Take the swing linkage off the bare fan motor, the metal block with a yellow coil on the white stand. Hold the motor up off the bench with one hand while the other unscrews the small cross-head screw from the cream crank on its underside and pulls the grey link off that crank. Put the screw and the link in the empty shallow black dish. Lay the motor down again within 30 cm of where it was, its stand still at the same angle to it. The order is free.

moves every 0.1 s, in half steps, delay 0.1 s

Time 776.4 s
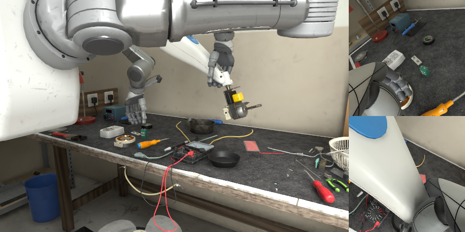C513 R531520475463590477551540576003t518543630i525566633m506559631r490565629e561476381 L463565525519598495558484420038t514476634i525422635m506422636r489422631e408451510

Rt491522490 Lt499505501i499493502m500506497r500502500
Rt491523490 Lt497516502i496481503m499523481r499517491
Rt491523489 Lt496527500i495476500m499528464r500531471
Rt491523489 Lt496527498i494475497m500521456r501530451
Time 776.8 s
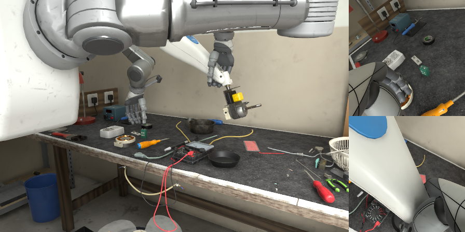C513 R531519475463590477551540576003t518543630i525566633m506559631r490565629e561476381 L463565525519598495558484420041t514479635i524418637m506426633r488424631e408451510

Rt491523489 Lt497519497i495484496m501509469r502514456
Rt491523490 Lm501501484r501504475
Rt491522490 Lm501500492r500500490
Rt491523490 Lr500500495
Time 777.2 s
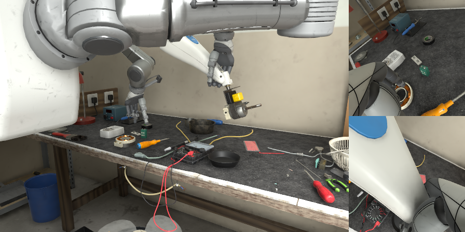C513 R531519475463590477551540576003t518543630i525566633m506559631r490565629e561476381 L463565525519598495558484420072t509510633i517390635m506453585r489456577e408451510

Rt491523489 L497498497t501495501i500501500
Rt491523489 L502498490497502497500t501492501i500504500r500500498
Rt491523490 L509502480493506496500t502489501i500507500
Rt491523490 L516506468487512493500t502490500i500506499
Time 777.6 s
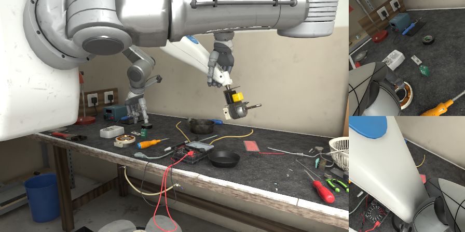C513 R531519475463590477551540576003t518543630i525566633m506559631r490565629e561476381 L463565525520598494558483420065t509506634i516396637m507453580r489456572e407451510

Rt491523490 L525508456482516490500t502490500
Rt491523489 L533508445478520486500t502490500i500505499
Rt491523489 L538506438476522484500t502490500i500507500
Rt491523489 L539504434475522483500t502490500i500510500
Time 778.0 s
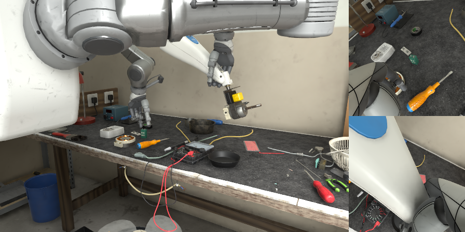C513 R531519475463590477551540576003t518543630i525566633m506559631r490565629e561476381 L469567516524595480547471417049t511493634i517403636m507453580r489457571e406453511

Rt491523490 L542500434476522481500t502490500i500511500
Rt491522490 L543496436478522480500t502491500i500511500
Rt491523490 L545492437478524477500t501492500i499511500
Rt491523490 L545488437478522477500t501493500i500511500e489532511
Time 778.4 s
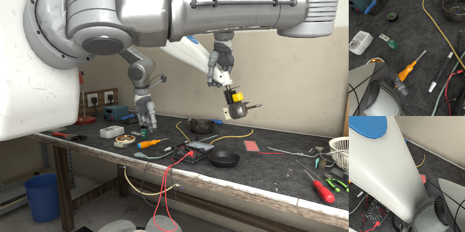C513 R531519475463590477551540576003t518543630i525566633m506559631r490565629e561476381 L478567502531587461530452417030t513480634i517416636m507453580r489457571e403458513

Rt491523490 L543484438479520476500t501493500i500511500e490530510
Rt491523489 L542480445483520477500t501492500i500506500
Rt491523489 L535482455488516479500t501492500i500506500
Rt491523490 L524486468490510484500t500497500i500505500
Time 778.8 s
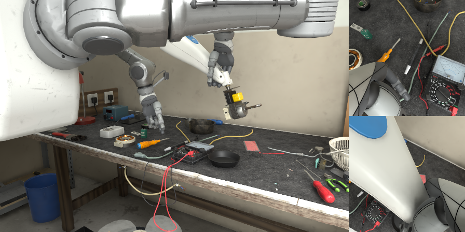C513 R531519475463590477551540576003t518543630i525566633m506559631r490565629e561476381 L488564489536575445509438422015t515472634i516428636m507453580r489457571e402463515

Rt491523490 L513490479493506490500t500497500
Rt491523490 Lt500497499i501506498
Rt491523489 Lt500501500i500501500
Rt491523489 Lt500499500i500499500
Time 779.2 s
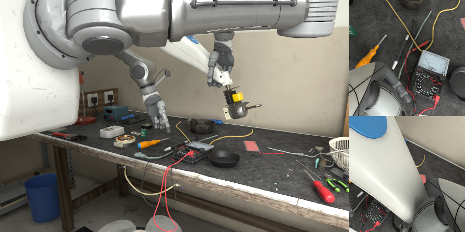C513 R531519475463590477551540576003t518543630i525566633m506559631r490565629e561476381 L492563484538570439500434425007t516467634i517434635m507453580r489457571e401466516

Rt491523490
Rt491523490 L497498497500500497500
Rt491523490 L502496490499504496500
Rt491523489 L510490476493508490500e503508500
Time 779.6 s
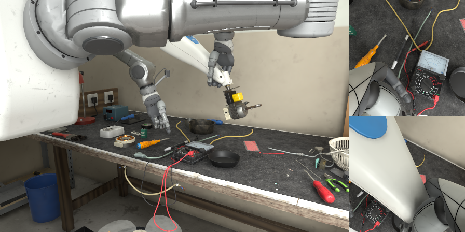C513 R531519475463590477551540576003t518543630i525566633m506559631r490565629e561476381 L492562484539569439499434425007t516466634i517434635m507453580r489457571e401466516

Rt491523489 L526484458489514480500e507508499
Rt491523490 L540474444485518470500e511510497
Rt491523490 L550464434485520462500e510516499
Rt491523490 L560452436487520452500e510516499
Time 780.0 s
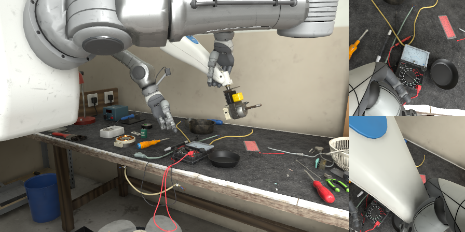C513 R531519475463590477551540576003t518543630i525566633m506559631r490565629e561476381 L499558475541558429481430432006t516466634i517433635m507453580r489457571e402467515

Rt491523490 L564442443489516443500e510520499
Rt491523489 L568434461497508436500e508526500
Rt491523489 L567432483504498435500e508528500
Rt491523490 L562434504512490438500e508530500
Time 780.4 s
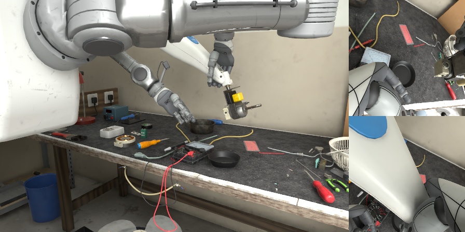C513 R531519475463590477551540576003t518543630i525566633m506559631r490565629e561476381 L514546465552536423448441438006t516466634i517433635m507453580r489457571e406468514

Rt491523490 L555446530519478445500e508530500
Rt491523490 L543454544525472451500e510530499
Rt491523490r499492497 L532464553527468462500e511524497
Rt491523490 L519476554529468472500e513520496
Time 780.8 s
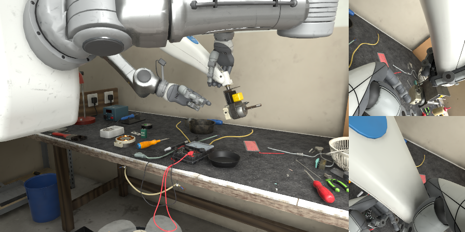C513 R531520475463590477551540576003t518543630i525566633m506559631r490565629e561476381 L526535472573524436442471424006t516466634i517433635m507453580r489457571e408471514

Rt491523489 L509484550526470481500e513516496
Rt491523489 L501492538520476486500e507518499
Rt491523490 L498494524513484493500e503516500
Rt491523490 L497496511e506508497
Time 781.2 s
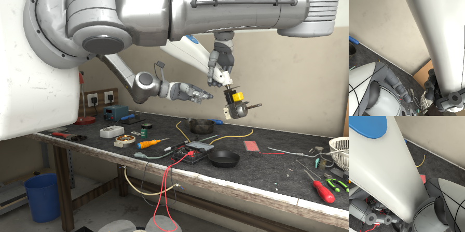C513 R531519475463590477551540576003t518543630i525566633m506559631r489565629e561475381 L529533482585524454455491411006t516466634i517433635m507453580r489457571e410473513

Rt491523490 Le506502497
Rt491523489
Rt491523489
Rt491523490
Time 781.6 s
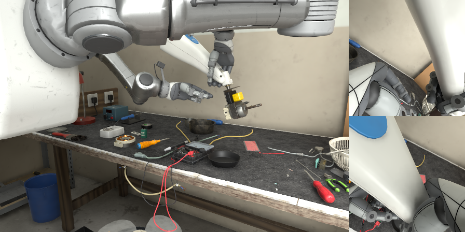C513 R531519475463590477551540576003t518543630i525566633m506559631r489565629e561475381 L529532483586524456456493410006t516466634i517433635m507453580r489457571e410473513

Rt491523490 L504498496
Rt491523490 L513500490
Rt491523489 L527500482
Rt491523489 L537502475
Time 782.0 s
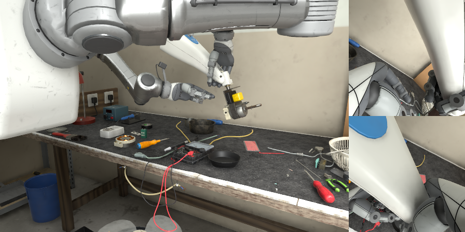C513 R531519475463590477551540576003t518543630i525566633m506559631r489565629e561475381 L531533482586524456456493410006t516466634i517433635m507453580r489457571e412474512

Rt491523489 L540502475
Rt491523490 L537502478
Rt491523490 L527502482
Rt491523490 L520502486
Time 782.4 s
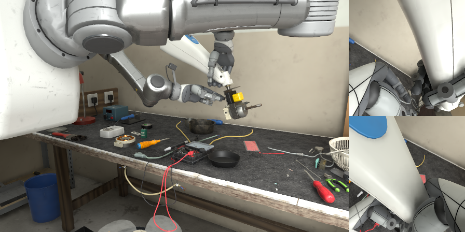C513 R531519475463590477551540576003t518543630i525566633m506559631r489565629e561475381 L540534478586524456456492411006t516466634i517433635m507453580r489457571e419476508

Rt491523489 L514502489
Rt491523489 L511500492
Rt491523489 L509500492
Rt491523490 L504498493
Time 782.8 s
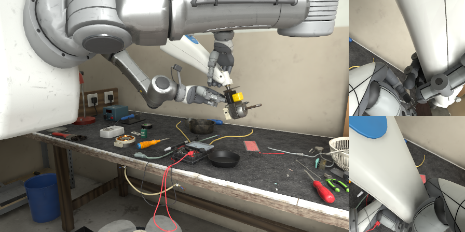C513 R531519475463590477551540576003t518543630i525566633m506559631r489565629e561475381 L544535476586524456456492410006t516466634i517433635m507453580r489457571e423477506

Rt491523490 L501498496
Rt491523489
Rt491523489
Rt491523489
Rt491523490r500493498 Li500501500
Rt491523490 Lt500496500i500504500
Rt491523489 Li500504500
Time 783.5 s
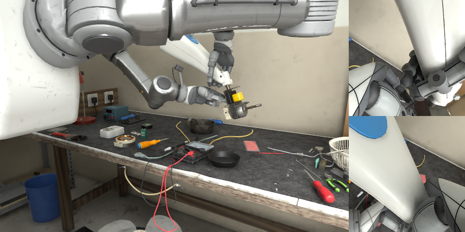C513 R531519475463590477551540576003t518543630i525566633m506559631r489565629e561475381 L544535475586524456456492410006t516466634i517434635m507453580r489457571e424478505

Rt491523489 Lt501496500i501505500
Rt491523489 Lt501496500i501505500
Rt491523490 Lt501496500i501505500
Rt491523490 Li500505500
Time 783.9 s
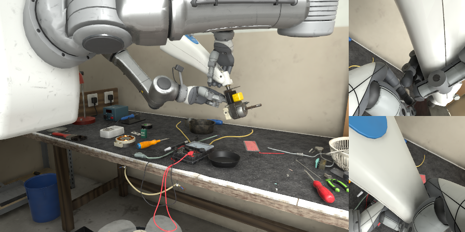C513 R531519475463590477551540576003t518543630i525566633m506559631r490565629e561475381 L544535475586524456456492410000t517461634i518439636m507453580r489457571e424478505

Rt491523489 Lt501496500i500503500
Rt491523489 Lt500498499i500504498
Rt491523489 Lt501489496i502512495m500500497r500499498
Rt491523490 Lt502481492i504520491r500500497
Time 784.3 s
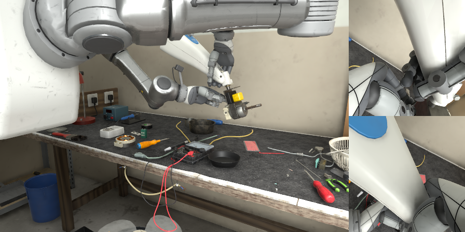C513 R531519475463590477551540576003t518543630i525566633m506559631r490565629e561475381 L544535475586524456456492410000t517459635i517441636m507453580r489457571e424478505

Rt491523490 Lt502478491i504522490m500500496r500500497
Rt491523489 Lt502479491m500500497r500500497
Rt491523489 Lt502480492m500500497r500500497
Rt491523489 Lt502480492m500500497r500500497
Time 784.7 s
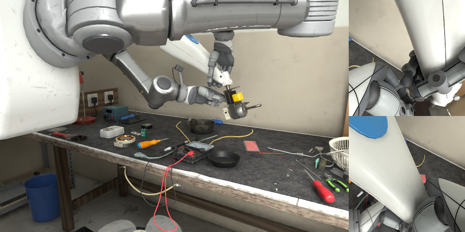C513 R531519475463590477551540576003t518543630i525566633m506559631r490565629e561475381 L545535475586524456456492410000t517457633i518443635m507453576r489456568e424478505

Rt491523490 Lt501480492m500500497r500500497
Rt491523490 Lt502480492m500500497r500499497
Rt491523489 Lt502480492m500500497r500499497
Rt491523489 Lt502480492m500500497r500499497
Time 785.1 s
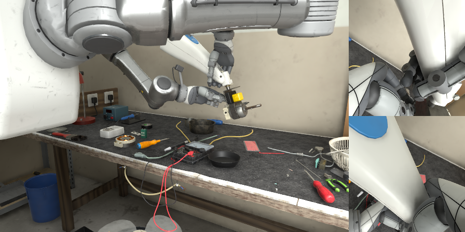C513 R531519475463590477551540576003t518543630i525566633m506559631r490565629e561475381 L545535475586524456456492410000t517457633i519443635m507453572r489456564e424478505

Rt491523489 Lt502480492m500500497r500499498
Rt491523490 Lt502480492m500499498
Rt491523490 Lt502480492m500499498r500498499
Rt491523490 L496496499t502480492
Rt491523489 L494494500t502480492
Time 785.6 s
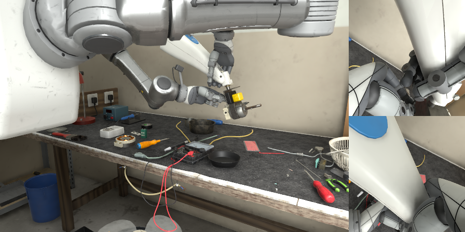C513 R531519475463590477551540576003t518543630i525566633m506559631r490565629e561475381 L545535475586524456456492410000t517457633i519443635m507452568r489454561e424478505

Rt491523489 L494492500t502480492
Rt491523489 L494492500t502480492
Rt491523490 L494492500t502480492
Rt491523490 L494492500t502480492
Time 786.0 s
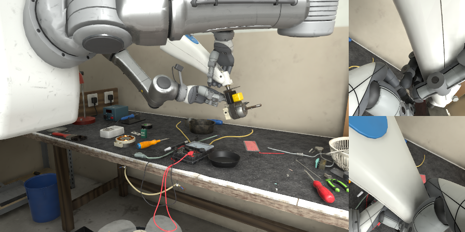C513 R531519475463590477551540576003t518543630i525566633m506559631r490565629e561475381 L544534475586524456456493410000t517457633i519443635m507452567r489453560e424477505

Rt491523490 L494492500t502480492
Rt491523489 L496492499t502480492
Rt491523489 L496492499t502480492
Rt491523489 L494492500t502480492
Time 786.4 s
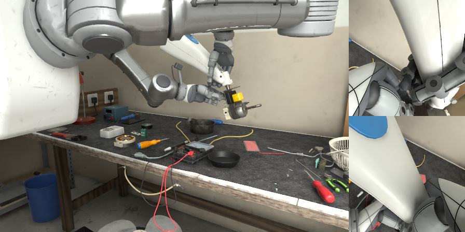C513 R531519475463590477551540576003t518543630i525566633m506559631r490565629e561475381 L544533475586524456456493410000t517457633i519443635m507452567r489453560e424476505

Rt491523490 Lt502480492
Rt491523490 Lt502480492
Rt491523490 Lt502480492
Rt491523489 Lt502480492
Rt491523489 Lt502480492
Rt491523489 L494498500t502480492
Rt491523490r500492497 L491498503t502480492
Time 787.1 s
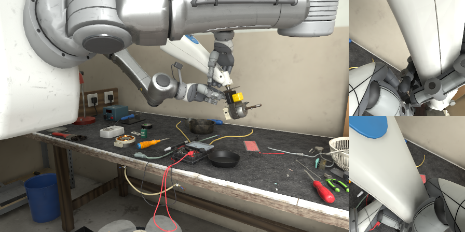C513 R531519475463590477551540576003t518543630i525566633m506559631r490565629e561475381 L544533476586524456456492410000t517457633i519443635m507452567r489453560e423476506

Rt491523490 L483502508t502480492
Rt491523490 L477506514t502480492
Rt491523489 L469514519t502480492
Rt491523489 L464518524t502480492
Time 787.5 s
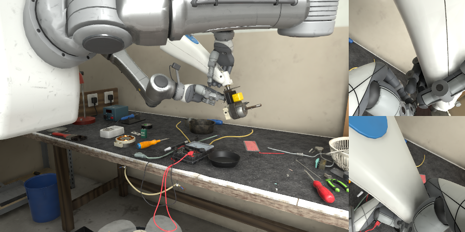C513 R531519475463590477551540576003t518543630i525566633m506559631r490565629e561475381 L542534477586524456456492410000t517457633i519443635m507452567r489453560e421476507

R499492499499502496500t491523489 L460524525503502500500t502480492
R501492496499506496500t491523490 L461528524506502500500t502480492
R509494492499512496500t491523490 L463530519508506500500t502480492
R516494487499520496500t491523490 L467530515511508500500t502480492
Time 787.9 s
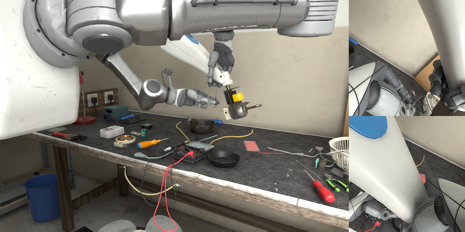C513 R531520475463590477552541575003t518543630i525566633m506559631r490565629e561475381 L535538482586525456456494411000t517457633i519443635m507452567r489453560e415480511

R523498483499528496500t491523489 L474530511516510502500t502480492
R527500479499534496500t491523489 L482532504520512503500t502480492
R527504476499538496500t491523489 L489534500524514505500t502480492
R529506478499538496500t491523490 L497534497528516506500t503480492
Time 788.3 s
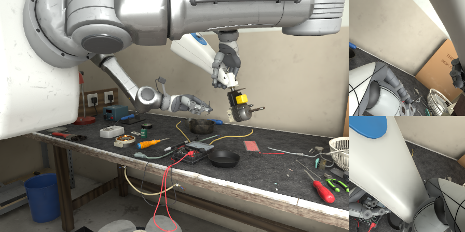C513 R535520473460590483563541566003t518543630i525566633m506559631r490565629e561475376 L530545485583530453451501413000t517457633i519443635m507452567r489453560e412483512

R529510478499538496500t491522490 L503534494531518506500t503480492
R529512478499538496500t491523490 L506534494532518505500t503480492
R526516478499538496500t491523489 L506534494531518503500
R526520478499536496500t491523489 L506534492532518505500
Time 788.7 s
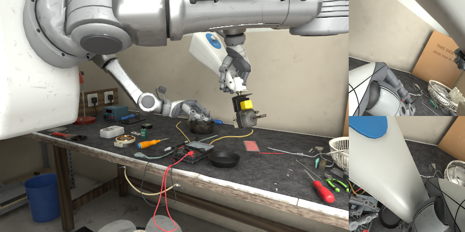C513 R542524468457590496580540544003t518543630i525566633m506559631r490565629e562476370 L530555484576544451439518422000t517457633i519443635m507452567r489453560e415484511

R526524478499536496500t491523490 L509532492532518505500
R527528476497536497500t491523490e502506484 L511528489532518505500
R527532476497538497500t491523490 L513526490531518506500
R529532478497538497500t491523489 L513522490531518506500
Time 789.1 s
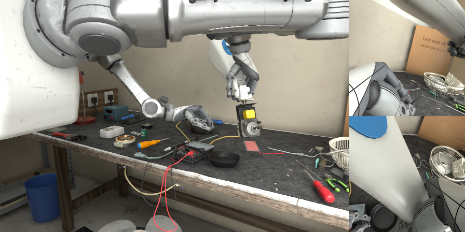C513 R548531464457590508589540522003t518543630i525566633m506559631r490565629e563478365 L532563483568557454430532437000t517457633i519443635m507452567r489453560e421485507

R526534478497538497500t491523489 L513516490532518505500e523506483
R526540478496538499500t491523489 L513520487532518505500e524512482
R524544479496536499500t491523490 L513520487532518505500e527508479
R526548478497536497500t491522490 L516520487531518506500e533500474
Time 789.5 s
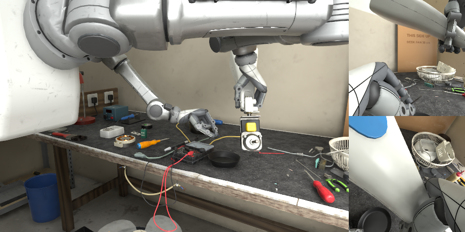C513 R554540461461590520591541497003t518543630i525566633m506559631r490565629e563481362 L535568481560569460421542455000t517457633i519443635m507452567r489453560e425486504

R523548478497534497500t491523490 L513518490530516505500e534496472
R520542480497532497500t491523489 L511516489527516505500e526504478
R513530485496524499500t491523489 L507512490521512505500e514510486
R509516489496516499500t491523490 L503506494514508503500e510508490
